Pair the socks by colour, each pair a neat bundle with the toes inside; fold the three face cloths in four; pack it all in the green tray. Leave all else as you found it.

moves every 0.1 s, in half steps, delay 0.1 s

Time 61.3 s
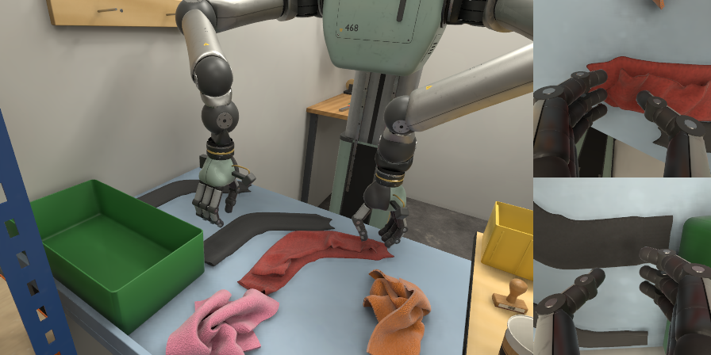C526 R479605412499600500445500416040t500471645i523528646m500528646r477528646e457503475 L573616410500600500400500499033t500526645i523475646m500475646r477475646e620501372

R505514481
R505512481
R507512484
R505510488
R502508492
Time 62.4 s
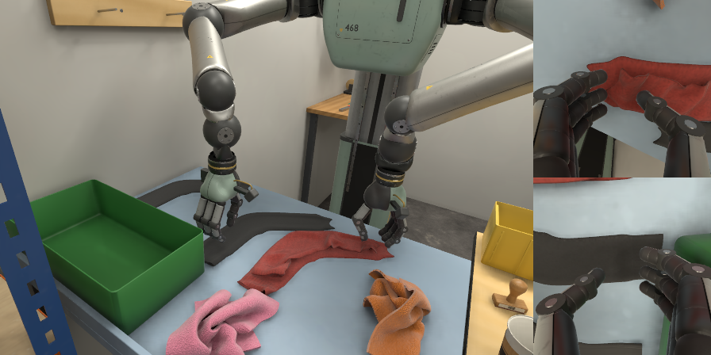C526 R480610405500600500445500416040t500471645i523528646m500528646r477528646e463506469 L573616410500600500400500499033t500526645i523475646m500475646r477475646e620501372

Re510490494 Le496492505
Re514488492 Le496490505
Re516484491 Le494488506
Re517486493 Le494488506
Re517486493 Le495488508
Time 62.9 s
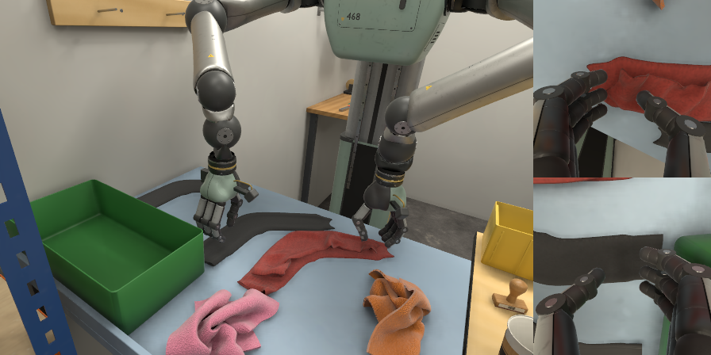C526 R480611405500600500445500416040t500471645i523528646m500528646r477528646e465503468 L573616410500600500400500499033t500526645i523475646m500475646r477475646e619498373

R501498502e518484492 Le493486509
Re520484491 Le493484509
Re518484492 Le493486509
Re517488493 Le495488508
R501496502e515490494 Le496490505
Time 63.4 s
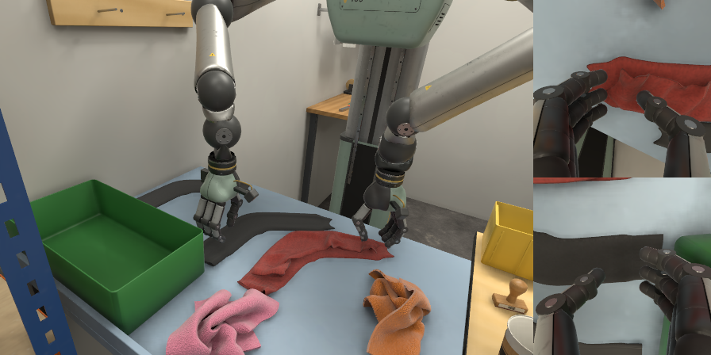C526 R480611405500600500445500416040t500471645i523528646m500528646r477528646e469498466 L573616410500600500400500499033t500526645i523475646m500475646r477475646e617494375

Re510494494 L501496502
hold
hold
hold
hold
Re506510503
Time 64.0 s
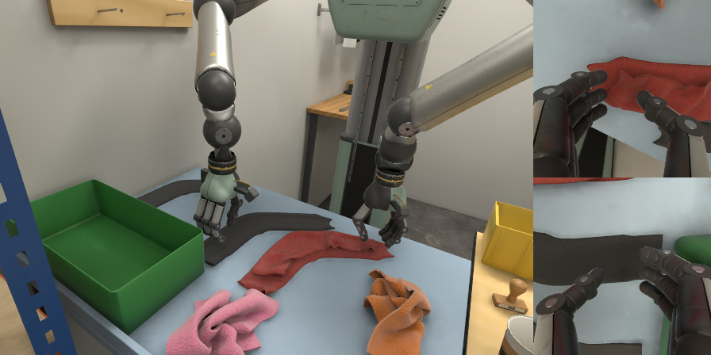C526 R480610405500600500445500416040t500471645i523528646m500528646r477528646e470497466 L573615410500600500400500499033t500526645i523475646m500475646r477475646e617493376

R503496501e509528511
Re510540517
Re512542516 L501500502
Re515540517
R501498502e518540515
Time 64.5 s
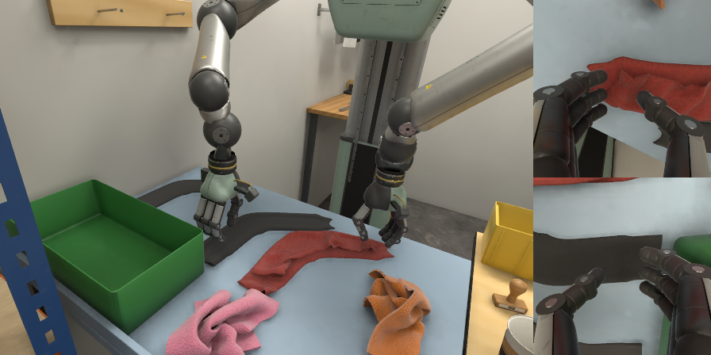C526 R480610405500600500445500416040t500471645i523528646m500528646r477528646e471504470 L573616410500600500400500499033t500526645i523475646m500475646r477475646e617493376

R501498502e520538514
R503498501e522538513
Re523536512
R500498500e527534510
Re528534512
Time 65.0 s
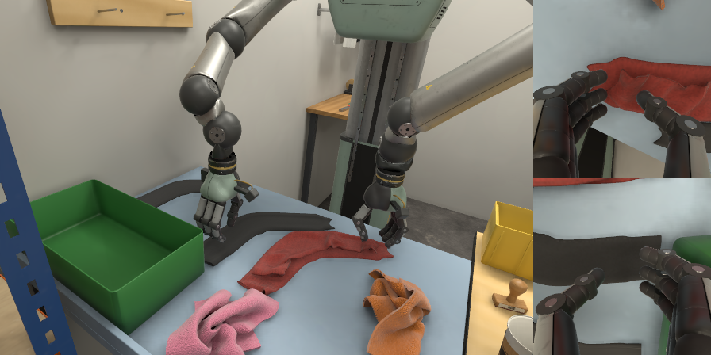C526 R480610405500600500445500416040t500471645i523528646m500528646r477528646e476514475 L573616410500600500400500499033t500526645i523475646m500475646r477475646e617493376

Re528532512
R500496500498500501500e536542514
Re549556520
Re547548516
Re537532508
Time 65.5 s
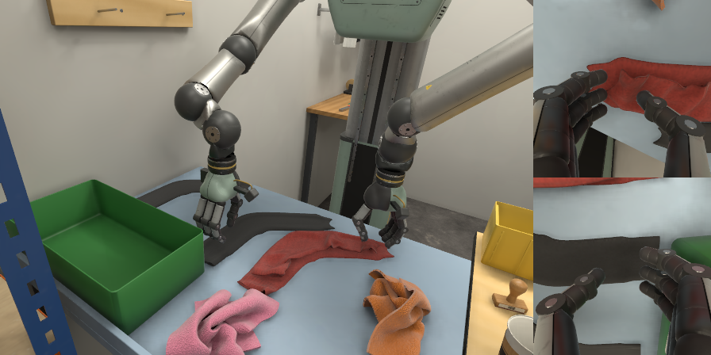C526 R480610405500600500445500416040t500471645i523528646m500528646r477528646e483524478 L573616410500600500400500499033t500526645i523475646m500475646r477475646e617493376

R503498501e539530507
Re539528507
Re538526510
R501496502e538524510
Re538524510
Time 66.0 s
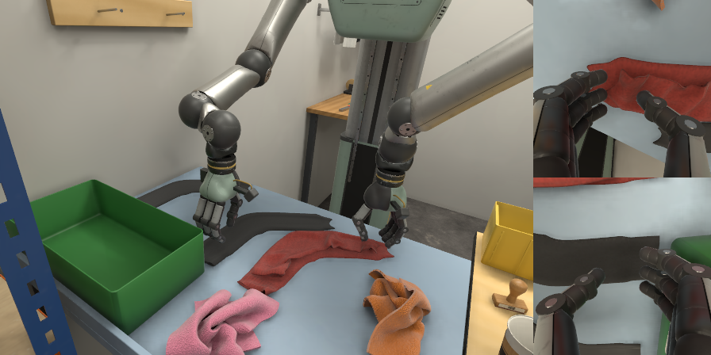C526 R480610405500600500445500416040t500471645i523528646m500528646r477528646e493532481 L573616410500600500400500499033t500526645i523475646m500475646r477475646e617493376

Re537522511
Re535520512
Re531516514
hold
R499498503
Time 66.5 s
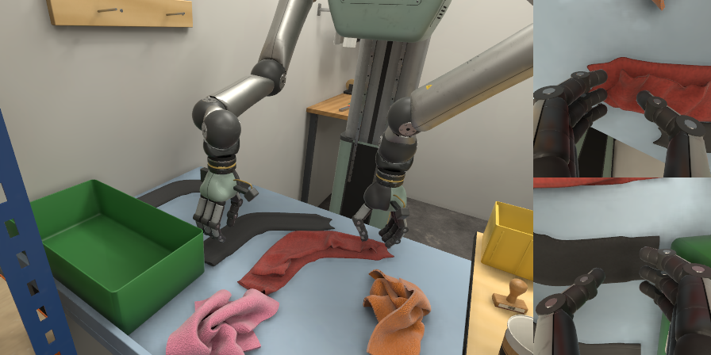C526 R481610405500600500445500416040t500471645i523528646m500528646r477528646e504538485 L573616410500600500400500499033t500526645i523475646m500475646r477475646e617493376

hold
hold
hold
R497496506498500501500 L501500502e504508502
R490496511497500502500 L501502502e508510502
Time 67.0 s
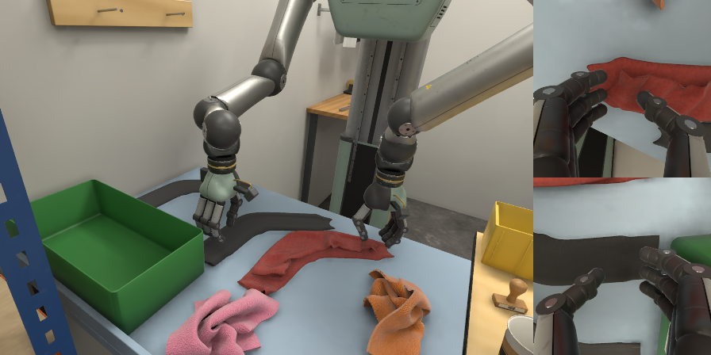C526 R480610405500600500445500416040t500471645i523528646m500528646r477528646e504538485 L573616410500600500400500500033t500526645i523475646m500475646r477475646e617493376

R483498515497500502500 L502504503e509514504
R478500518495500503500 L501504502499500498500e508516505
R474500520493500504500 L503506501
R474498522493500504500 L501506502
R474498520493500504500 L502508503
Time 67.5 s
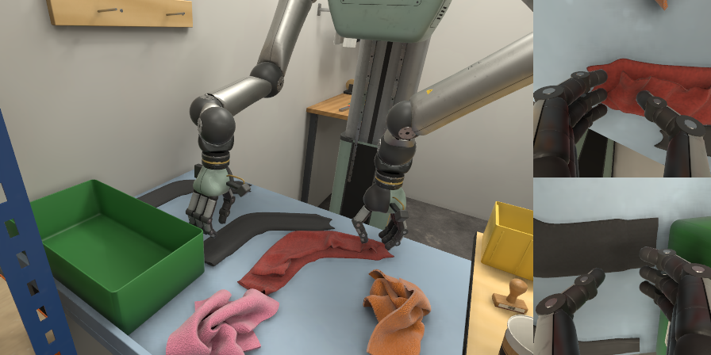C526 R474610409497600495445494416040t500471645i523528646m500528646r477528646e503541491 L573617410501600500400501499033t500526645i523475646m500475646r477475646e619496377

R476498519495500503500 L501506502
R481498516497500502500 L501504502499498498500
R488498512497500502500 L501502502
L501502502500500500500
R498498504
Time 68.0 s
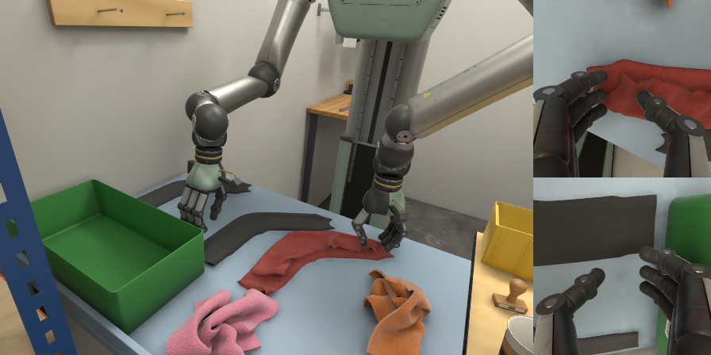C526 R469610413494599491446489417040t500471645i523528646m500528646r477528646e501542496 L573619410502600499400502499033t500526645i523475646m500475646r477475646e618497377

hold
hold
R494498506
R487498510 L500500500
R481500516498502501500 L500502500
R476500519 L501504502
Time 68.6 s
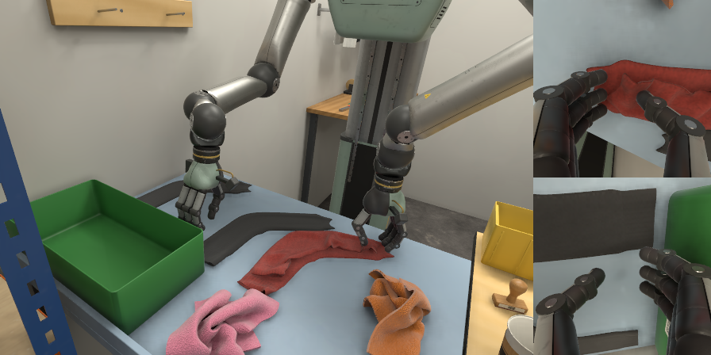C526 R467610413494599491446489417040t500471645i523528646m500528646r477528646e500542497 L574619410502600500400502499033t500526645i523475646m500475646r477475646e618497377

R471498522498500501500 L502506503
R469498523497500502500 L501506502502500499500
R470498524 L501504502
R474498522 L501504502
R478498518498500501500 L501504502
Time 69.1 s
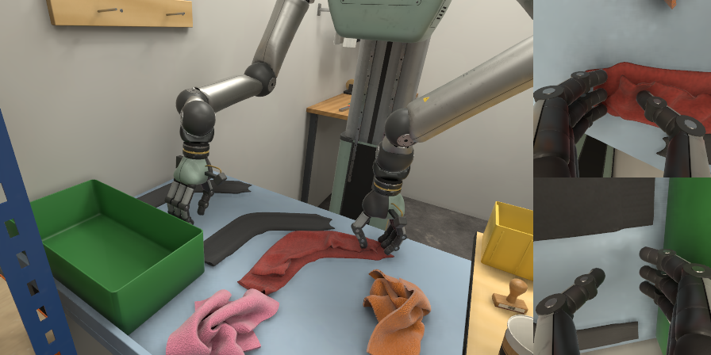C526 R460610419493599489445487418040t500471645i523528646m500528646r477528646e498542501 L573621410502600500400502499033t500526645i523475646m500475646r477475646e618498378

R486500511
R492498507 L501500502
hold
hold
hold
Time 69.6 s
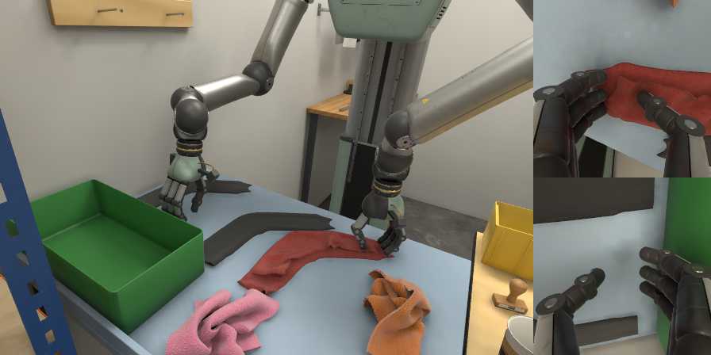C526 R456610421493599488445486418040t500471645i523528646m500528646r477528646e496542503 L573622410502600500400502499033t500526645i523475646m500475646r477475646e618499378

hold
hold
R503498501
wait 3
L501500502
L501502502
L501504502
L501504502
L501504502t500501500
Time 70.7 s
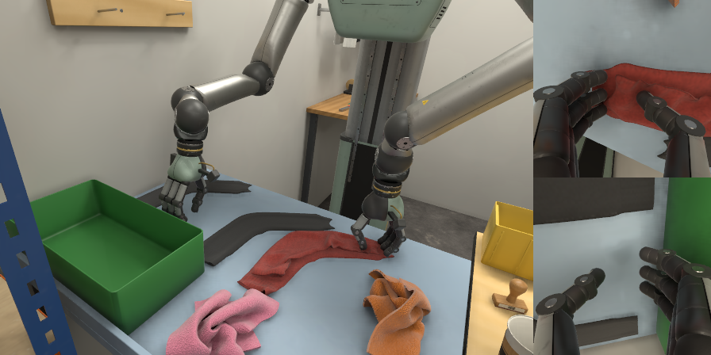C526 R456610421492599488445486418040t500471645i523528646m500528646r477528646e496542503 L573622410502600500400502499033t500526645i523475646m500475646r477475646e618499378

hold
hold
Lt500502501
Lt500503501
hold
L503504501
hold
Lt500503501
hold
Lt500504501
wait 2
L501504502t500502501
L498504501t500495499i500503499m500502499r500502499
L497504502t500489497i500506499m500506499r500506499
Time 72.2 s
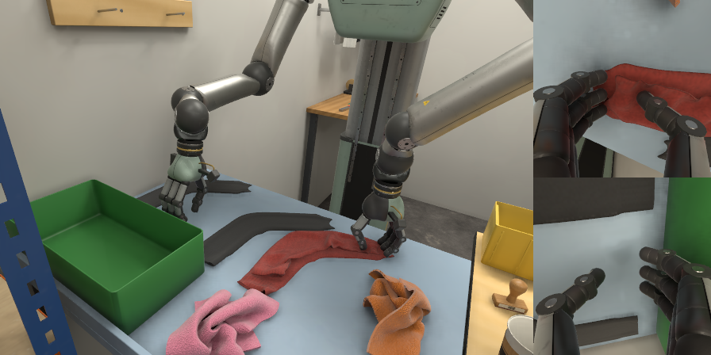C526 R456610421492599488445486418040t500471645i523528646m500528646r477528646e496542503 L573622410501600500400501499033t500526644i523475646m500475646r477475646e618499378

L497504502t500485495i500508498m500508498r500508498
L498502501t500487496i500507499m500507499r500507499
L498502501t500489497i500506499m500506499r500506499
L498502501i500505499m500505499r500505499
L498502501t500495499i500505499m500505499r500505499
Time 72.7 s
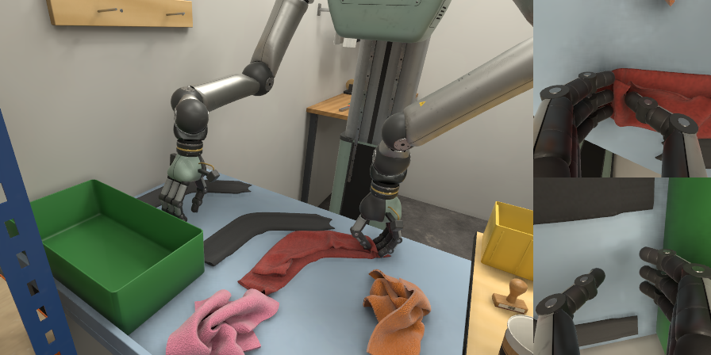C526 R456610421493599488445486418040t500471645i523528646m500528646r477528646e496542503 L572623410502600500400502499010t500511640i523484645m500484645r477483645e617500379

L498502501t500495499i500505499m500505499r500505499
L497504502m500504500r500504500
L497504502t500496500i500503500m500504500r500504500
L497502502i500503500m500504500
L496502500t500496499r500503500
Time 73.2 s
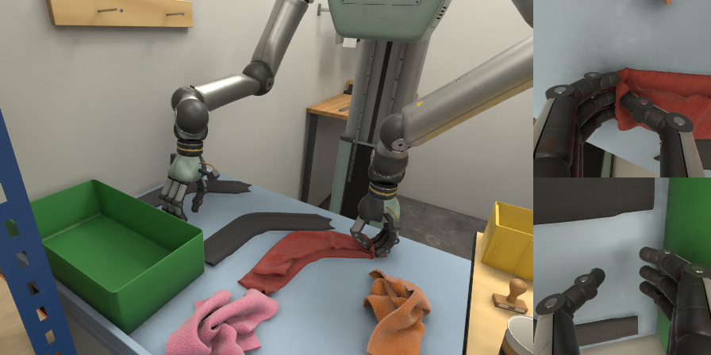C526 R456610421493599488445486418040t500471645i523528646m500528646r477528646e496542503 L571623410502600501400502499002t500507640i523489644m500487644r477489644e616500379

L496504500t500496499i500503500m500506499r500503500
L496504500t500495499i500503500r500504500
hold
L496504500i500503500m500507499
Lt500495498i500503499m500508498r500503499
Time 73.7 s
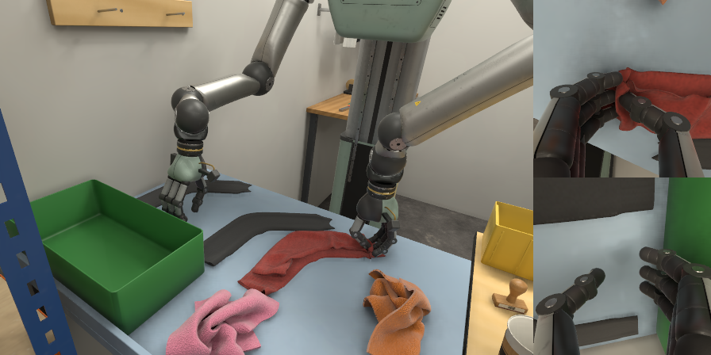C526 R456610421492599488445486418040t500471645i523528646m500528646r477528646e496542503 L571623410502600501400502499001t500505641i523491644m500486645r477491644e615500379

L498504501t500494498i500503499m500509498r500504499
L500502500i500503499
hold
L500504500m500509498
Lt500494497i500503499r500503499
hold
Lm500510497
Li500502500
hold
hold
Lt500493497
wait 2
Lr500503499
hold
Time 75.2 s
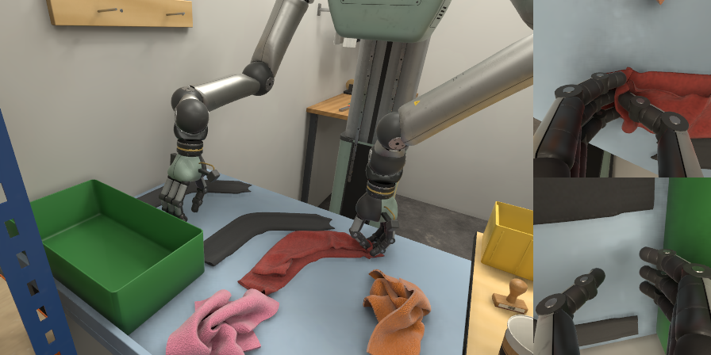C526 R456610421492599488445486418040t500471645i523528646m500528646r477528646e496542503 L570623410502600501400502499000t500505641i523495644m500487646r477494644e615500379

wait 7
L498498501
L496490500498498501500
L490480499m500511497
L486472499500496500500
L484470500i500501500r500502500
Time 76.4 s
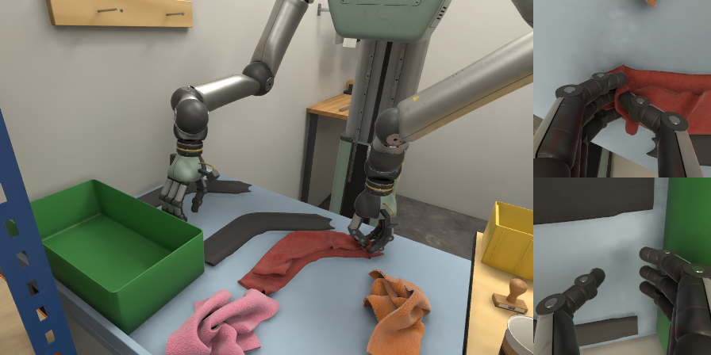C526 R456610421493599488445486418040t500471645i523528646m500528646r477528646e496542503 L568620410502600500400502498000t500505641i523496644m500487646r477495644e614499379

L482472501500496500500t500492497
L479474501501496497500i500501500r500502500
L477476500501494495500t500492496r500503499
L475476501501492495500t500491496i500502499m500512496
L472478500501492495500
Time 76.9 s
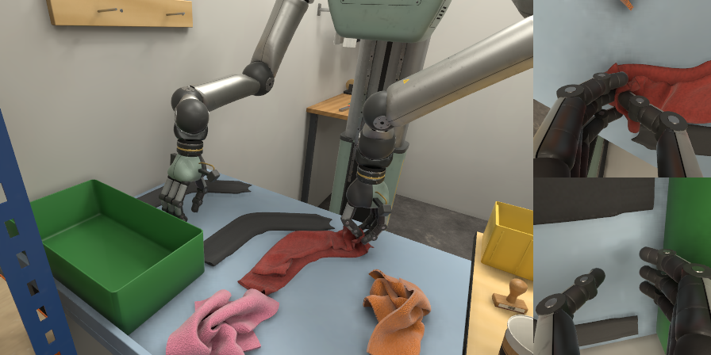C526 R456610421493599488445486418040t500471645i523528646m500528646r477528646e497542503 L563613410505600501400505493000t500505642i523497644m500487647r477496644e610496378

L468480500500494493500
L466480501500494493500i500501500
L466484501500492493500r500502499
L468488500500492493500
L468492500501492495500m500513496
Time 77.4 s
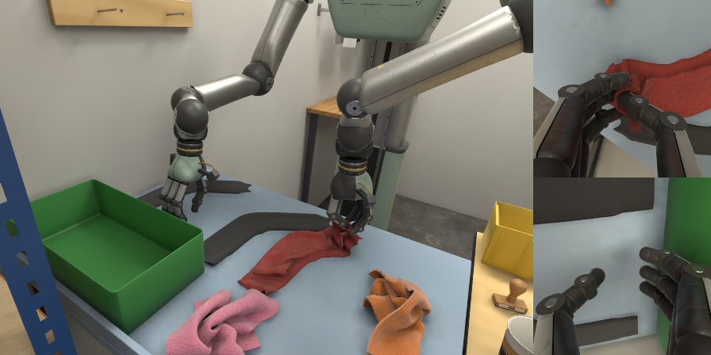C526 R456610421492599488445486418040t500471645i523528646m500528646r477528646e496542503 L554608409511599502402511486000t500504642i523499643m500487647r477497644e601495380

L467496499503492494500
R503498501 L467502496501492490500
L466506494501492490500t500491495i500501500r500503499
L466510494501492490500m500513495
L467512492501492490500
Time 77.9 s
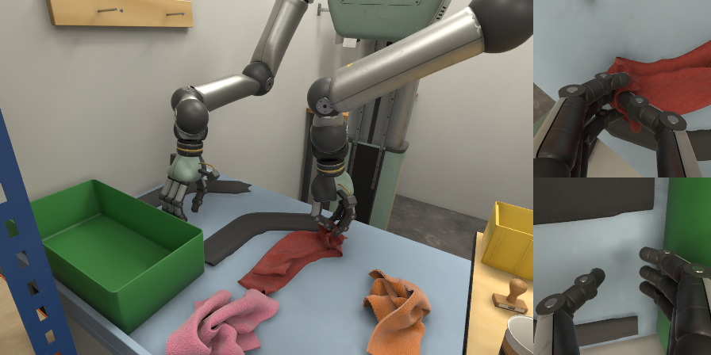C526 R456610421493599488445486418040t500471645i523528646m500528646r477528646e497542503 L544609408519598505404519479000t500504642i523499643m500487648r477498644e589496385

L470514492501492490500r500502500
L473516493501492490500
L475518494502494492500
L477520493502496492500t500490495
L482522492500496493500
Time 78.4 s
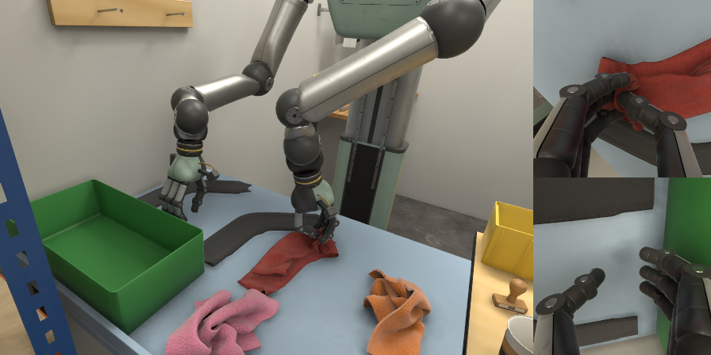C526 R456610421493599488445486418040t500471645i523528646m500528646r477528646e497542503 L537613406527596508408528473000t500504642i523499643m500487648r477498644e576499396

L486524496500496493500m500514495
L491520496
L495514499501500497500
L499506498499500498500r500502499
hold
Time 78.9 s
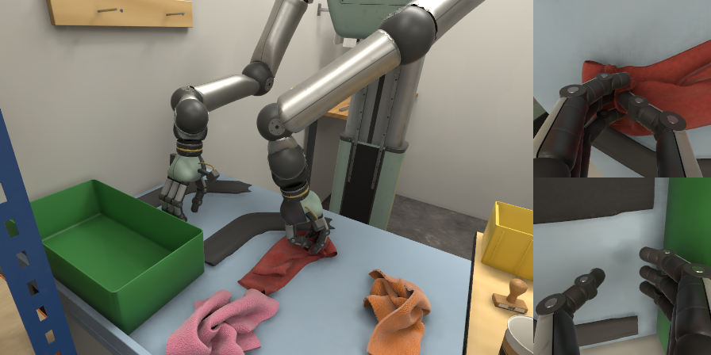C526 R456611421493599488445486418040t500471645i523528646m500528646r477528646e497542503 L533619404532594510410534472000t500504642i523499643m500487648r477498644e565505411

hold
hold
hold
hold
L507496500
hold
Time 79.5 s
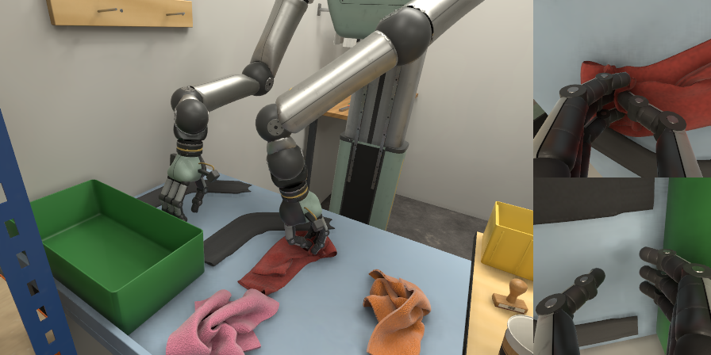C526 R456611421493599488445486418040t500471645i523528646m500528646r477528646e497542503 L532619404532594510410534471000t500504642i523499643m500487648r477498644e564505413

hold
hold
Lt500492496i500499500m500513495r500500499
Lt500501500i500493502m500506497r500495501
Lt500510502i500487503m500500498r500488502
Lt500513503i500486503m500497499r500487503
